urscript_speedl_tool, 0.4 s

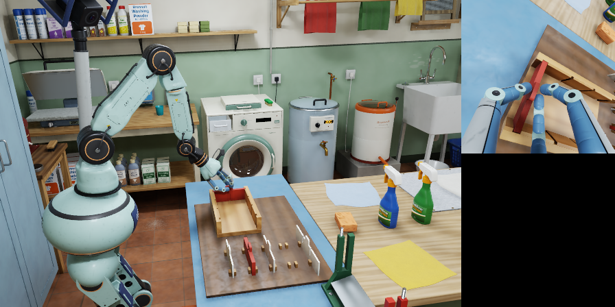R -32 690 1408, 63 77 8, 13 -1 -99, 13, tips 0 -21 146, 11 6 146, -9 7 146. Base. Camera 787, -1 36 93, 100 3 0

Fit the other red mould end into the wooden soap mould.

speedl(in_tool([0.042, 0.064, -0.045, 0.20, -0.01, -0.23]), a=5)
rq_move(195)
set_thumb([0.000, 0.004, 0.000])
set_index([0.004, 0.004, -0.001])
set_middle([-0.009, 0.002, 0.002])
set_base([0.000, 0.000, 0.000])
